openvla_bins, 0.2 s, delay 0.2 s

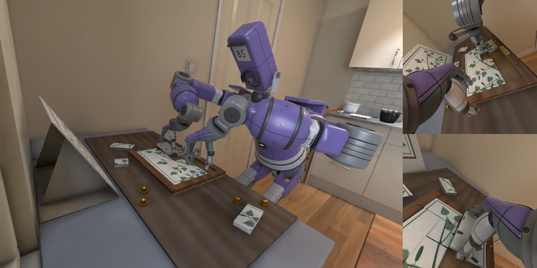R -156 55 873, -20 92 35, -64 -39 66, 96, tips 15 -10 124, 24 101 126, 6 101 125, -10 43 56. L -11 94 615, -11 95 30, 80 26 -53, 53, tips 15 -13 125, 24 -81 125, 6 -81 125, -10 -40 66. Base. Camera 383, 11 -95 -30

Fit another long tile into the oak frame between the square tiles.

127 131 129 127 135 112 216 128 128 128 128 128 128 128 128 128 128 128 128 128 128 128 128 128 128 141 128 128 128 128 128 128 128 128 128 128 128 128 128 128 128
